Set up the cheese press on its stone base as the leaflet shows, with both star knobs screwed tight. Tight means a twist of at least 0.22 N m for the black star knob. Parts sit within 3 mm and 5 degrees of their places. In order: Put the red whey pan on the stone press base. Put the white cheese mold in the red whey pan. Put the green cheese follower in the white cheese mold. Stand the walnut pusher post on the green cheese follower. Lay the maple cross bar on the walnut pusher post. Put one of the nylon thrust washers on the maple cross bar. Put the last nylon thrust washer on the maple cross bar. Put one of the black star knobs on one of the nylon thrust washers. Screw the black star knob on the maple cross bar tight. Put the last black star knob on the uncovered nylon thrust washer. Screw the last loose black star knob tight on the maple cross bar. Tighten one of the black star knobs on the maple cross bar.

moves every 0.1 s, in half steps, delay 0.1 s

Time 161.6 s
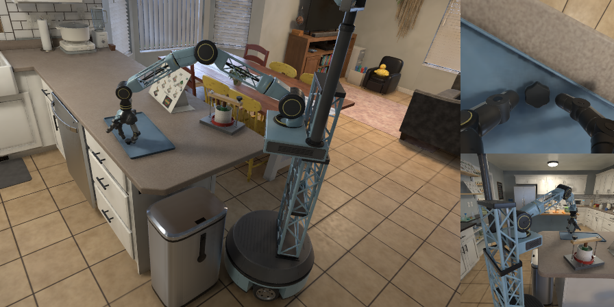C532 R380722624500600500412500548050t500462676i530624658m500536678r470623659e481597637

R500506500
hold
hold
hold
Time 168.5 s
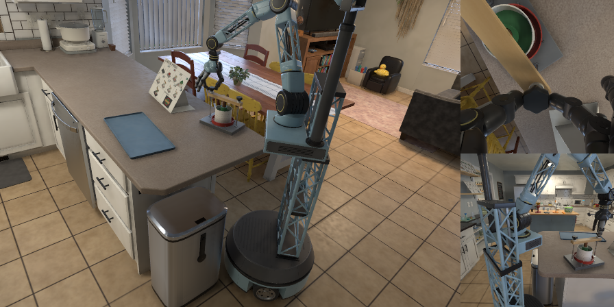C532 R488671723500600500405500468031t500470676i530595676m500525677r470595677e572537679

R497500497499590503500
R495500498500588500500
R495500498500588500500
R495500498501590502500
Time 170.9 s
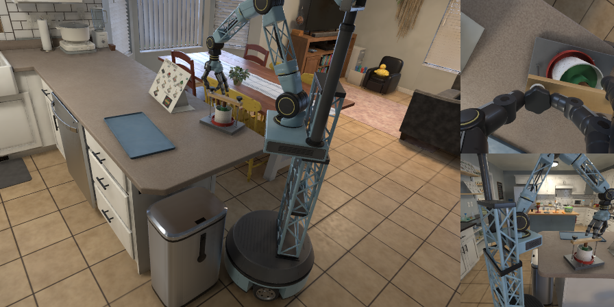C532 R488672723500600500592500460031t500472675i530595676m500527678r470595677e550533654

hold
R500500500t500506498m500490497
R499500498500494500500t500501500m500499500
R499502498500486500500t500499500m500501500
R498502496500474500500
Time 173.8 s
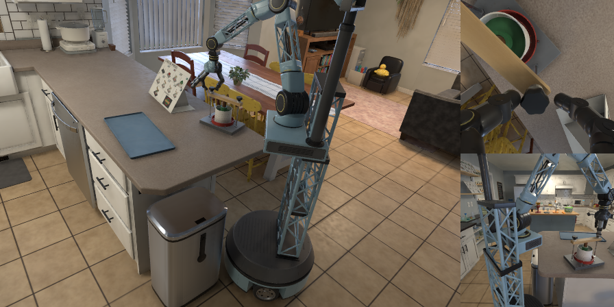C532 R488672723500600500403500474046t500465676i530625657m500534678r470622659e571536678

R502500499500408500500
R500502500500408500500
R500502500502410499500
R500500500502410499500e528520536
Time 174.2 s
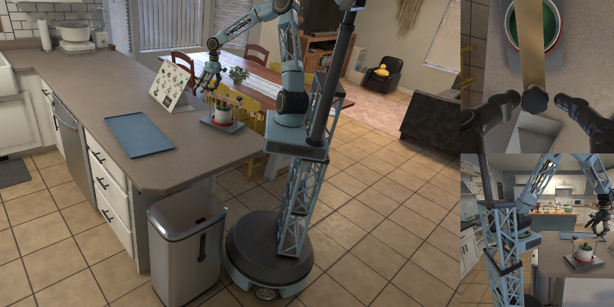C532 R488672722500600500444500417046t500465676i530625657m500534678r470622659e577539685

R502500499500408500500
R501500502500408500500
R500500500499414498500
R499500498500428500500
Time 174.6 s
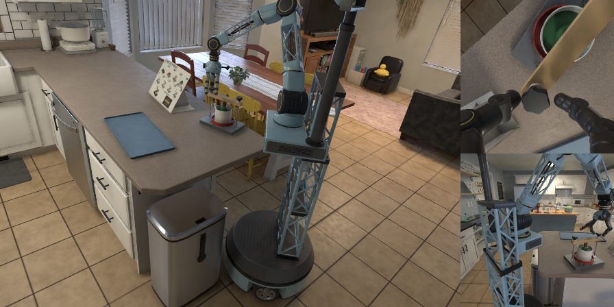C532 R488672723500600500511500401046t500465676i530625657m500534678r470622659e583544693

R500500500500448500500
R502500499500474500500e511512515
hold
R500502500500500500500
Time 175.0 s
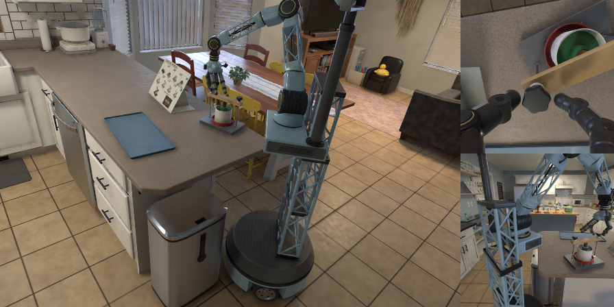C532 R488672723500600500549500413046t500465676i530625657m500534678r470622659e587547698

hold
R500500500t500502500m500498500r500502498
R500498500500504500500t500505500m500494500
R500498500500506500500m500491500
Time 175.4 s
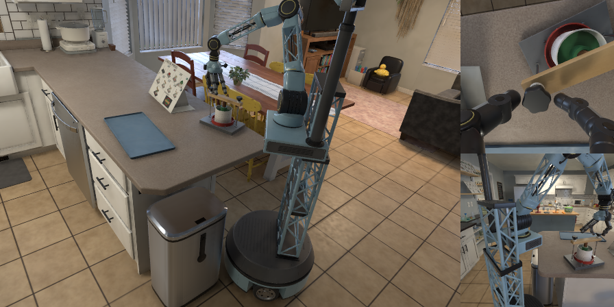C532 R488672723500600500549500413044t500465676i530625657m500533678r470622660e587548698

R499498503500506500500t500505500m500495500r500503497
R499498503500510500500t500505500m500495500
R500500500500520500500t500505500m500499500
R500500500500536500500t500502499i500499501m500494498r500503497
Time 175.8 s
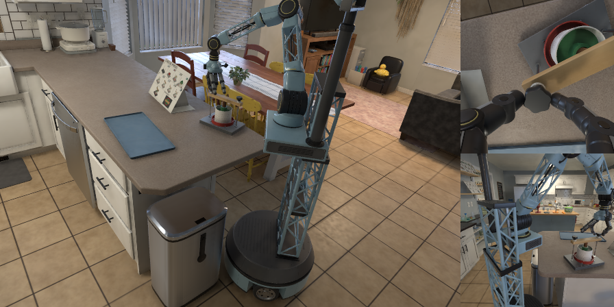C532 R488672723500600500543500410034t500470676i530625657m500528679r470621660e586547697

R499500498500562500500t500507498i500494505m500486496r500500499
R499500498500584500500t500512496i500493506m500479493r500496503
R499498498500590500500t500513496i500492506m500479493r500494505e475478465
R500498500500590500500t500514496i500492506m500479493r500495504
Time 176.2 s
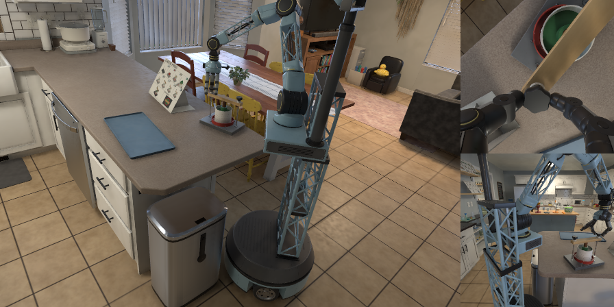C532 R488672723500600500502500400032t500471676i530620661m500526678r470617664e582543691

R500498500498592501500i500492506m500480493r500496503
R499498498500592500500i500492505r500496502
R499498498500590500500i500492505r500497502
R499498498501590502500i500492505r500498501
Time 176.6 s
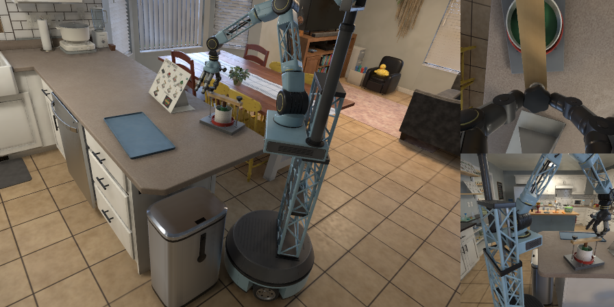C532 R488672723500600500430500428031t500471676i530609669m500525678r470609670e576539684

R498498496501590502500i500492505r500495503e480488474
R498498496498592501500i500492505r500495503
R498498496498592501500
R498498496500590500500r500497502
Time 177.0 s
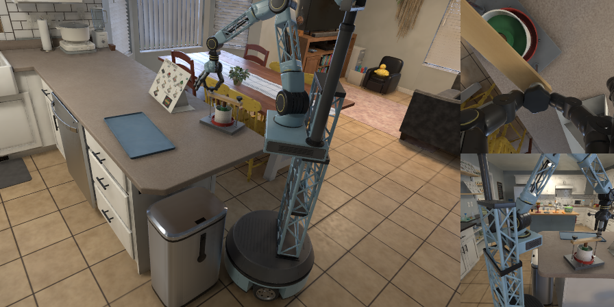C532 R488672723500600500402500482031t500471676i530601674m500525678r470605672e571536678

R496498495501590502500
R496498495501590502500
R496498495499590503500e483496481
R496500495498590501500i500500499r500501499
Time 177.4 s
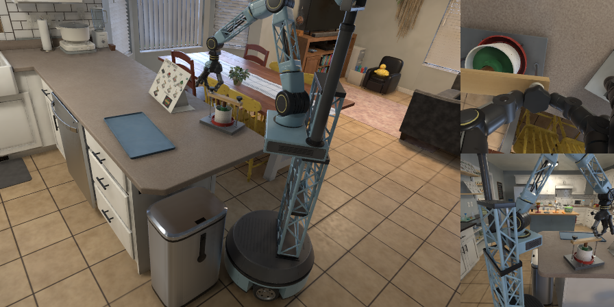C532 R488672724500600500417500556031t500471676i530598676m500525678r470602674e566534672

R496498495500592500500
R494498496501592502500i500499500r500500499
R494498496501590502500i500497501r500498501
R494498496501590502500r500496502e485498485
